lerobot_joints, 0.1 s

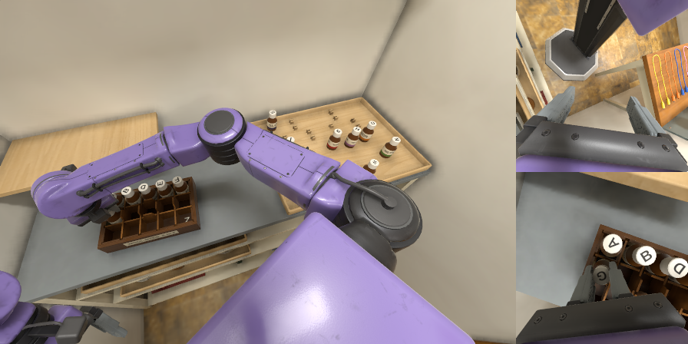R joints 89 -2 80 67 -81 -87 -83, 577 91 90, 34 1 -94, 3 -100 0, 28. L joints 167 0 10 139 22 -68 66, 239 200 165, -50 1 -86, -54 77 32, 94. Torso joints 735. Base. Head -44 55. Camera 102 -50 640, 41 -40 -82, -69 -72 0
{"right_j1.pos": 89.1, "right_j2.pos": -1.9, "right_j3.pos": 79.7, "right_j4.pos": 67.0, "right_j5.pos": -80.7, "right_j6.pos": -87.1, "right_j7.pos": -83.1, "right_grip.pos": 30, "left_j1.pos": 166.8, "left_j2.pos": 0.1, "left_j3.pos": 10.1, "left_j4.pos": 138.9, "left_j5.pos": 21.7, "left_j6.pos": -68.1, "left_j7.pos": 66.0, "left_grip.pos": 100, "t1.pos": 735.5, "forward.pos": 0.0, "left.pos": 0.0, "turn_left.pos": 0.0, "pan.pos": -44.0, "tilt.pos": 55.2}

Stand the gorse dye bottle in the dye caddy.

{"right_j1.pos": 89.1, "right_j2.pos": -1.9, "right_j3.pos": 79.7, "right_j4.pos": 67.1, "right_j5.pos": -80.8, "right_j6.pos": -87.0, "right_j7.pos": -83.1, "right_grip.pos": 46, "left_j1.pos": 166.9, "left_j2.pos": 0.1, "left_j3.pos": 10.1, "left_j4.pos": 138.9, "left_j5.pos": 21.7, "left_j6.pos": -68.1, "left_j7.pos": 66.0, "left_grip.pos": 100, "t1.pos": 735.4, "forward.pos": 0.0, "left.pos": 0.1, "turn_left.pos": 0.0, "pan.pos": -44.0, "tilt.pos": 55.2}
